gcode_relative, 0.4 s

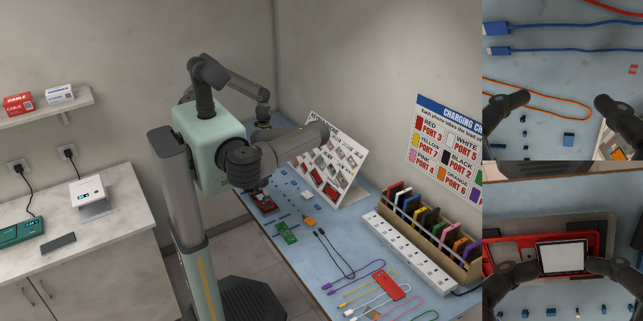R 267 77 877, -1 0 -100, 1 100 0, 41, tips 0 -30 129, 23 91 138, 0 29 131, -23 93 137. L 438 338 923, 0 1 -100, 100 -1 0, 64, tips 0 41 140, 23 -101 130, 0 -40 141, -23 -103 129. Base. Camera -286 -1141 2066, 29 75 -59, 90 -43 -10

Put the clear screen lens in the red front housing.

T1 G91 G1 X1.1 Y-0.1 Z-3.3 A0.0 B0.0 C0.0 S25.9
T1 M100 (index) 0.0 0.9 0.1
T1 M100 (ring) 0.0 0.2 -0.9
T2 G91 G1 X0.0 Y0.0 Z0.0 A0.0 B0.0 C0.0 S63.4
